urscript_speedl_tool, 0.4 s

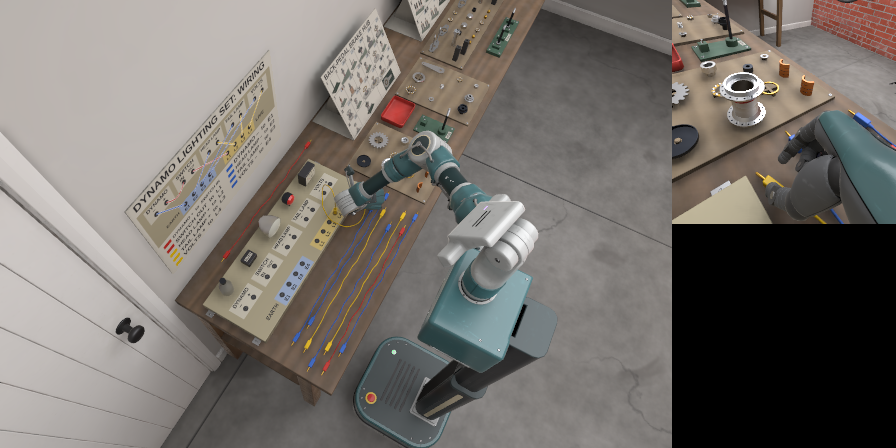R 154 1475 894, -7 84 54, 99 -1 13, 13, tips 15 27 124, 15 66 126, 6 43 74, -10 40 66, -21 39 59. Base. Camera 1482, 2 89 46, 100 -2 0

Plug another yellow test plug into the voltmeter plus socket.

speedl(in_tool([-0.011, 0.000, 0.024, -0.02, -0.01, 0.02]), a=5)
rq_move(222)
set_thumb([0.000, 0.000, 0.000])
set_index([0.000, 0.000, 0.000])
set_middle([0.000, 0.000, 0.000])
set_ring([0.000, 0.000, 0.000])
set_little([0.000, 0.000, 0.000])
set_base([0.000, 0.000, 0.000])
